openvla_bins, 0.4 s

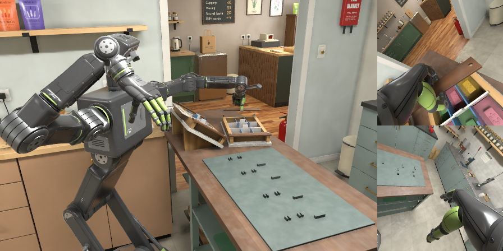R -112 -10 836, 3 93 37, 91 13 -39, 96, tips 15 -12 123, 21 106 124, 4 106 125, -13 107 122, -28 104 102. L 320 -90 1803, 2 94 35, -10 35 -93, 19, tips 18 -23 107, 17 -69 108, 6 -45 62, -10 -43 56, -22 -42 51. Base. Camera 687, -3 -93 -36

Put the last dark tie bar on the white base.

128 128 128 128 128 128 255 128 128 128 128 128 128 128 128 128 128 128 128 128 128 128 124 135 168 128 107 121 11 128 128 128 128 128 128 128 128 128 128 128 128 128 128 128 128 128 128
